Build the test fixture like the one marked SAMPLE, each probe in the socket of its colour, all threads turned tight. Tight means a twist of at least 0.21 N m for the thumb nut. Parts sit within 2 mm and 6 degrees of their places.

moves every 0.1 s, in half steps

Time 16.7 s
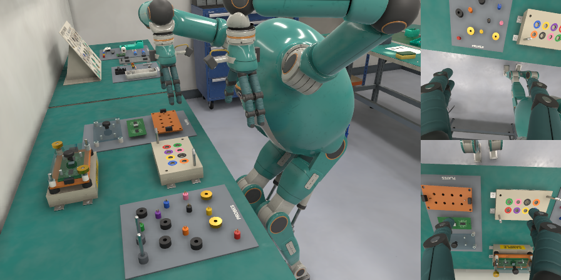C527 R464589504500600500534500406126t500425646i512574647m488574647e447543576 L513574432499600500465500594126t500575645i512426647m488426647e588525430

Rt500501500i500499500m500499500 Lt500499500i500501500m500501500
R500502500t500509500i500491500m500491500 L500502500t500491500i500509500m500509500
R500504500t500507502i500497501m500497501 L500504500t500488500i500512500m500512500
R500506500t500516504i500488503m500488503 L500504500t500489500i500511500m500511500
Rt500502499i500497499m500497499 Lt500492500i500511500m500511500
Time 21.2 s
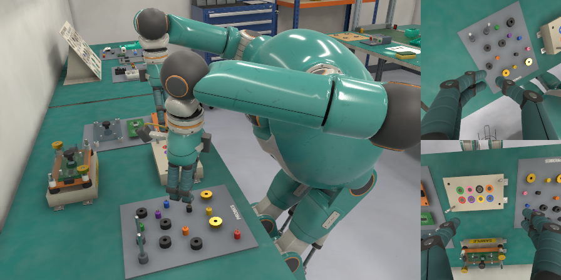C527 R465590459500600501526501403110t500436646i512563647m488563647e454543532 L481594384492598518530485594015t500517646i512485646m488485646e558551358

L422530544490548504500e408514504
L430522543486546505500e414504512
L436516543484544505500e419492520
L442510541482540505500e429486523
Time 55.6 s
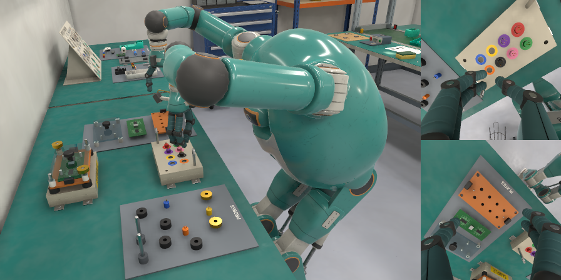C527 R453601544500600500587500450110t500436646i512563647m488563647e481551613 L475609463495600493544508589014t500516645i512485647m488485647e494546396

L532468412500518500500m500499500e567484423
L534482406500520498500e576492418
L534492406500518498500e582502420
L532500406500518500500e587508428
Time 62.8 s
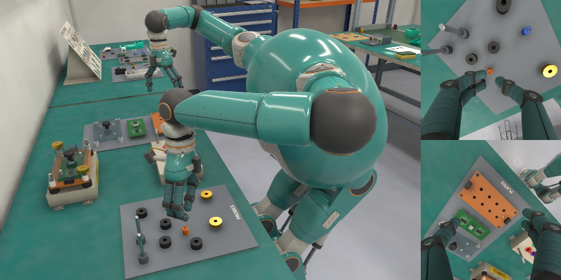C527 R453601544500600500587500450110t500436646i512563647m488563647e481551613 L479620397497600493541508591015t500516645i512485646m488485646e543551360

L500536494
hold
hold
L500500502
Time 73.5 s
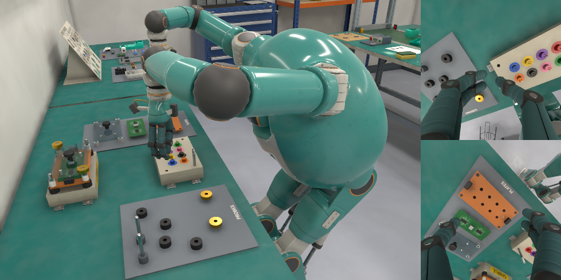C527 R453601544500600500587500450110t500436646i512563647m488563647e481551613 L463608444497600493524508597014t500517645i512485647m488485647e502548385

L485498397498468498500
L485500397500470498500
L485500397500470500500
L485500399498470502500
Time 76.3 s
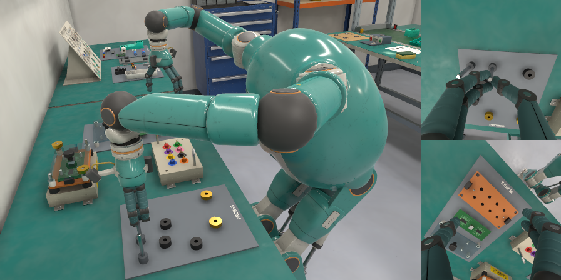C527 R453601544500600500587500450110t500436646i512563647m488563647e481551613 L456616392501600492473508596000t500508645i512491647m488497645e525553366

L500468502
L500442506
L503432528
L506440554e489470515
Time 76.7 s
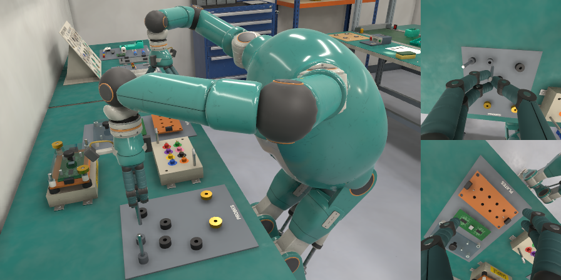C527 R453601544500600500587500450110t500436646i512563647m488563647e481551613 L456604396500600492473508596000t500508645i512491647m488497645e524550367

L512464584
L515488601498500498500
L517500607
L515502609
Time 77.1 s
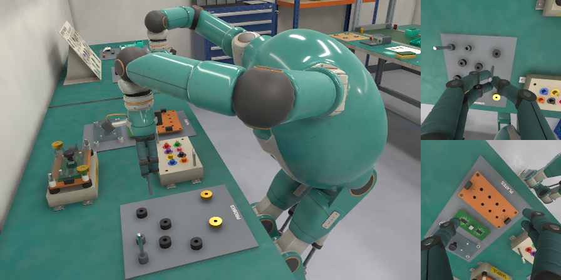C527 R453601544500600500587500450110t500436646i512563647m488563647e481551613 L460601418501600491473509596000t500508645i512491647m488497645e517546372

L515500609500500500500
L517500611e446486549
L517500609498500500500e446482555
L515500607e445486561
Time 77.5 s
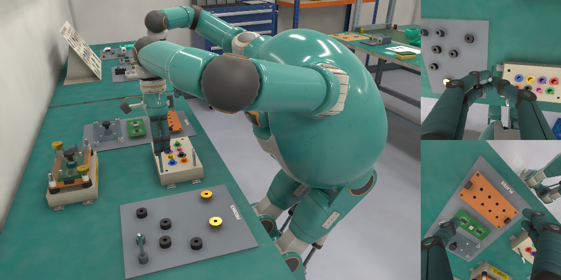C527 R453601544500600500587500450110t500436646i512563647m488563647e481551613 L463601442500599489473510596000t500508645i512491647m488497645e506544383

L515500607e445488569
L515500609500500500500
L515500609
L515498607500500500500
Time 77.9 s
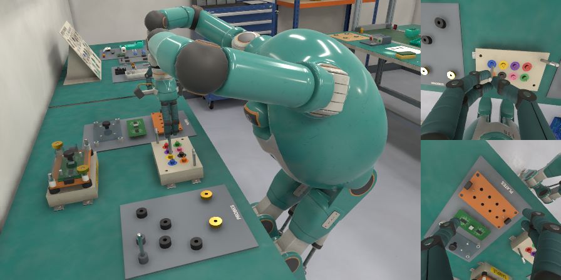C527 R453601544500600500587500450110t500436646i512563647m488563647e481551613 L467602466500599489473511596000t500508645i512491647m488497645e494541399

L515500609
L513500608500500500500
L513500610e473488601
L515502603500500502500
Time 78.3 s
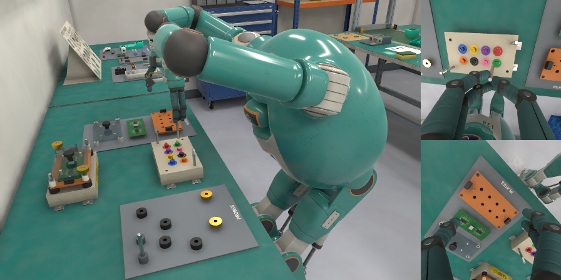C527 R453601544500600500587500450110t500436646i512563647m488563647e481551613 L470602490500599488473511596000t500508645i512491647m488497645e486540420

L511518576
L506534544500500500500
L501526518
hold
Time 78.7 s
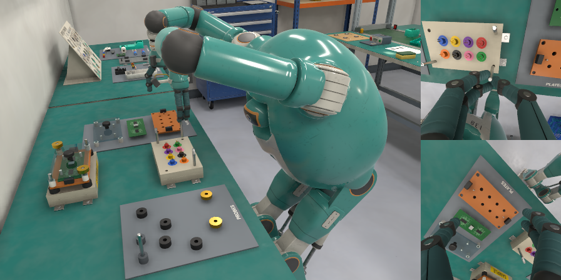C527 R453601544500600500587500450110t500436646i512563647m488563647e481551613 L472607499500599488473512596000t500508645i512491647m488497645e484542431

L500500500
hold
hold
L500504500
L500510502
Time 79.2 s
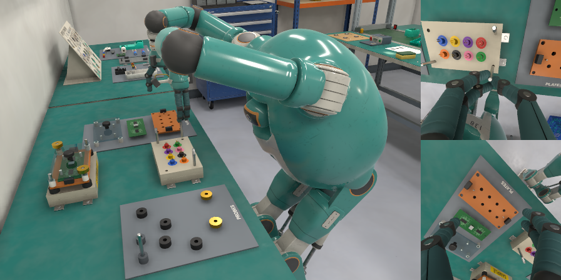C527 R453601544500600500587500450110t500436646i512563647m488563647e481551613 L472607499499599488473511596000t500508645i512491647m488497645e484542431

L500512502
L500508500
L500506498
L500506498
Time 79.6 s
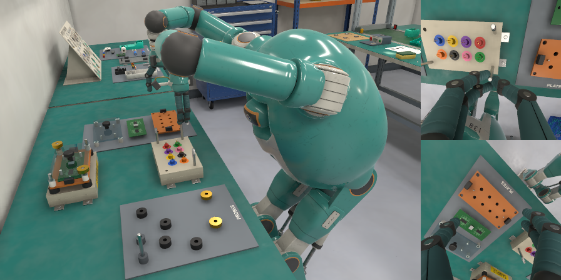C527 R453601544500600500587500450110t500436646i512563647m488563647e481551613 L472609499499599488473511596000t500508645i512491647m488497645e483543431

L500504500
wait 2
L500500500
L500502500
L500510498
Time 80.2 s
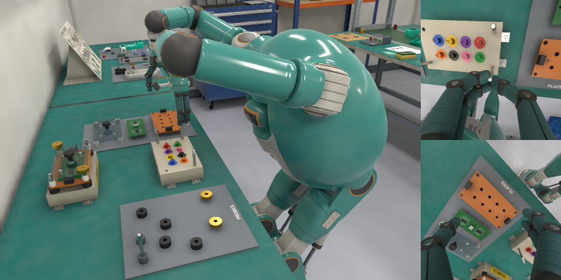C527 R453601544500600500587500450110t500436646i512563647m488563647e481551613 L472610499499599488473511596000t500508645i512491647m488497645e483543431

L502518498502500502500t500497499i500506498
L502518498t500499499i500502499m500501500
L500512500t500501500i500499500m500499500
L500506500t500502500i500498500m500497500
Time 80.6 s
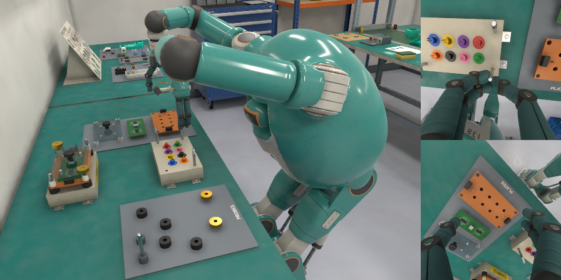C527 R453601544500600500587500450110t500436646i512563647m488563647e481551613 L472613498499599489473510596000t500509645i512490647m488497645e483545430

Lt500503500i500497500m500496500
Lt500504500i500496500m500495500
Lt500506500i500494500m500491501
Li500496500m500492502
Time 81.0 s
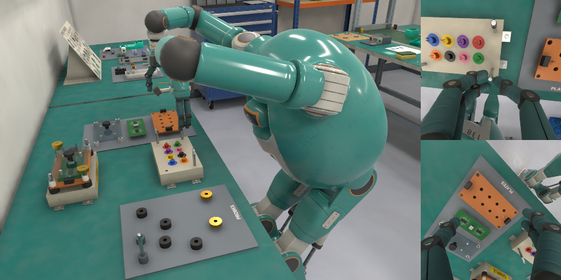C527 R453601544500600500587500450110t500436646i512563647m488563647e481551613 L472613498499599489473510596008t500514646i512486647m488492645e483545430

L498480500i500498500m500493502
L498452496m500496501
L497444470
L495456434502500500500
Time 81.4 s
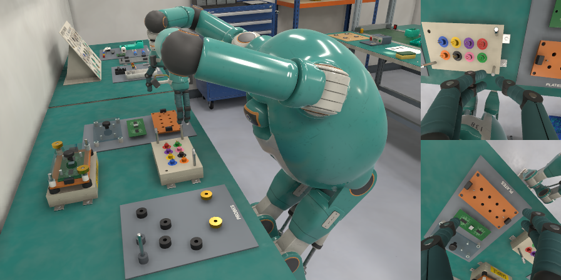C527 R453601544500600500587500450110t500436646i512563647m488563647e481551613 L471605496498599489473510596015t500517646i512484647m488485647e484541428

L492476406
L491492392
L491500392e534504404
L491502392500500498500e542502408
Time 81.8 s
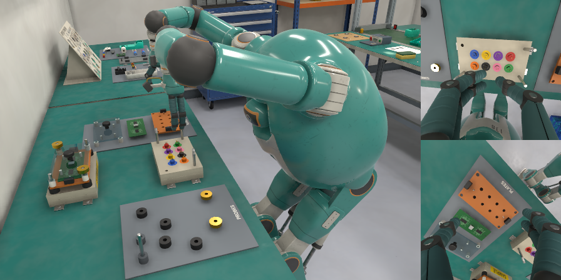C527 R453601544500600500587500450110t500436646i512563647m488563647e481551613 L469602474499600490473509596015t500517646i512484647m488485647e490541407

L491500390
L491500390
L489500390
L489500392500500500500
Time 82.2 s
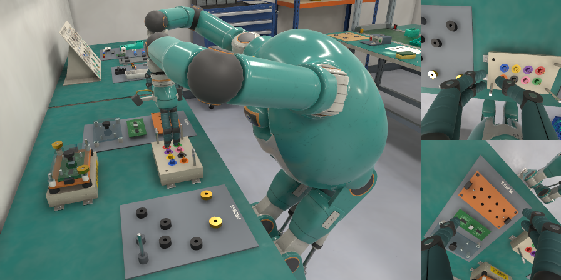C527 R453601544500600500587500450110t500436646i512563647m488563647e481551613 L467602450500600491473509596015t500517646i512484647m488485647e501543388

L491500394
L491500392e561506443
L489500392500500500500e562504449
L489500392e560506455
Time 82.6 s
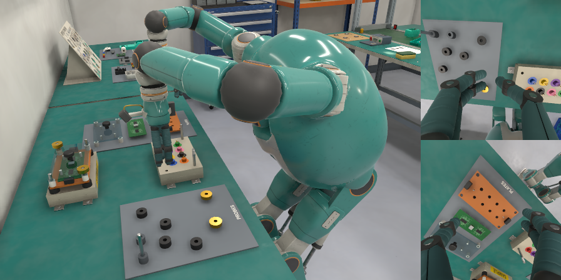C527 R453601544500600500587500450110t500436646i512563647m488563647e481551613 L464602426500600491473508596015t500517646i512484647m488485647e515545374

L489500392500500500500e554508463
L489500390e551512468
L487498392500500500500e545508474
L489500390e541508478
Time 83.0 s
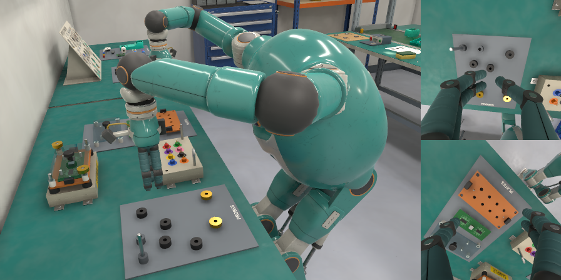C527 R453601544500600500587500450110t500436646i512563647m488563647e481551613 L462602402501600492473508596015t500517646i512484647m488485647e526547367

L489502392e531506485
L489508392500500500500e527508487
L492522420
L496546460
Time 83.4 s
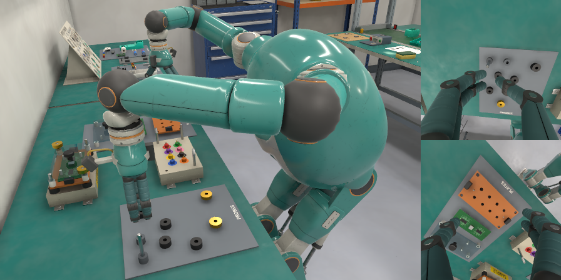C527 R453601544500600500587500450110t500436646i512563647m488563647e481551613 L460604380501600493473507596015t500517646i512484647m488485647e532549364

L497544486
hold
L500502500
hold
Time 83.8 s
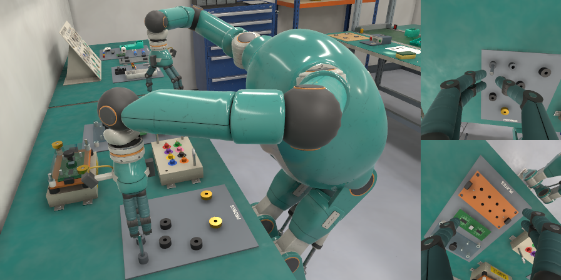C527 R453601544500600500587500450110t500436646i512563647m488563647e481551613 L460610378501600492473508596015t500517646i512484647m488485647e532551363

hold
L500510502
L500524502
L500528500
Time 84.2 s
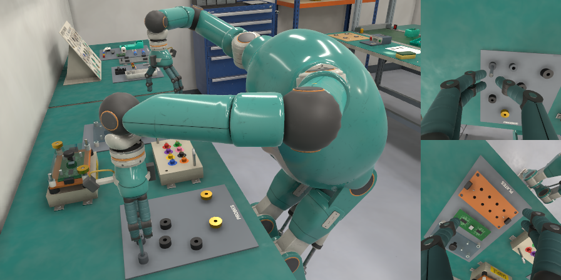C527 R453601544500600500587500450110t500436646i512563647m488563647e481551613 L460613379501600492473508596015t500517646i512484647m488485647e532552363

L500524500t500499500i500502500m500501500
L500516500t500495500i500506500m500505500
L500508500
L500504500t500495500i500506500m500505500
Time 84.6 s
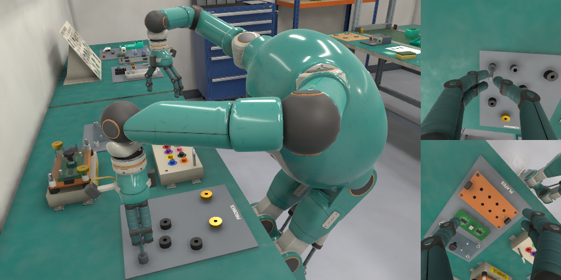C527 R453601544500600500587500450110t500436646i512563647m488563647e481551613 L459616379501600492473508596007t500512646i512489647m488489647e532553363

Lt500495500i500506500m500505500
Lt500495500i500506500m500505500
Lt500500499i500501499m500505500
Lt500497499i500504498m500501499
